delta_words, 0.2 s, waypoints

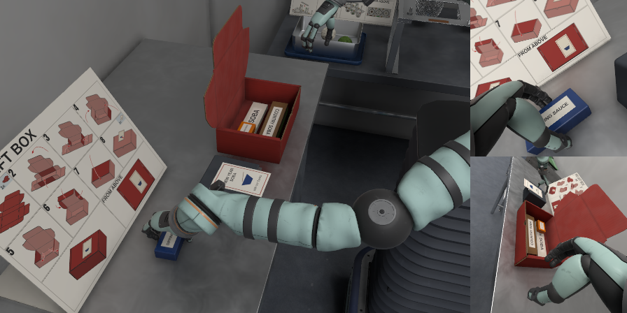R 223 583 1111, 0 100 -1, -83 0 -56, 49, tips 13 9 105, 17 70 105, 3 70 105. L -141 738 579, 6 97 24, 97 0 -23, 58, tips 13 -3 105, 18 -75 106, 3 -74 105. Base. Camera 1556, -1 67 75, 100 1 0

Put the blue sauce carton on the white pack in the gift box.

R right 0 close 1t500500500i500500500m500500500 L close 8t500497500i500503500m500505500 B500500500
